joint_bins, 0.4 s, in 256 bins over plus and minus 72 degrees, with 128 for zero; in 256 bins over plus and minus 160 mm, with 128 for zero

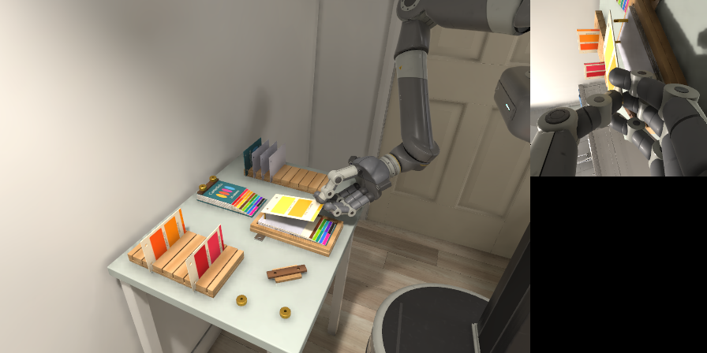R joints 41 85 24 130 105 73 -60, 495 157 85, 71 62 -34, -31 -15 -94, 0, tips 0 -7 174, 30 -2 173, 0 12 178, -30 -1 173. Torso joints 893. Base. Camera 369 869 599, 32 -79 -53, -93 -37 -1

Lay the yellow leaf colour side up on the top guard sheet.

127 130 128 124 127 127 130 0 128 128 129 128 128 128 128 127 127 128 128 128 128 128 128 128
